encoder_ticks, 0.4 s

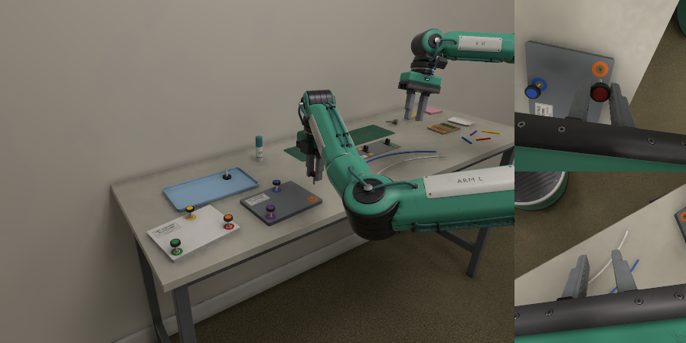R joints 100 11 -90 73 -63 84 -101, 612 75 226, -20 30 -93, 31 92 23, 30. L joints 66 45 -52 79 69 -106 120, 681 386 95, 0 0 -100, -100 -9 0, 24. Torso joints 560. Camera -41 1001 590, 77 -45 -46, -52 -85 -3
3184,2174,1029,2882,1330,3007,900,30,2799,2558,1458,2944,2828,845,3418,24,560

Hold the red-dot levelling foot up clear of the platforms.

3081,2177,1093,2775,1423,2907,953,30,2911,2561,1363,2929,2909,836,2909,19,560
